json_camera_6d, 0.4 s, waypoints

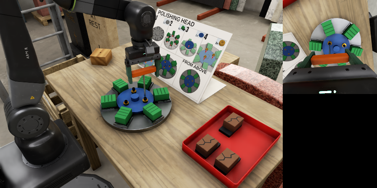R 9 -66 815, 5 78 62, -93 26 -26, 95. Base. Camera 631, -6 -77 -64
{"arm": {"position": [0.009, -0.066, 0.815], "rotation": [0.365, 0.564, -0.741, -0.929, 0.265, -0.257], "gripper": 0.095}, "base": [0.000, 0.000, 0.000]}

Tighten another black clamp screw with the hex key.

{"arm": {"position": [0.009, -0.063, 0.817], "rotation": [0.938, 0.160, -0.308, -0.339, 0.607, -0.719], "gripper": 0.085}, "base": [0.000, 0.000, 0.000]}
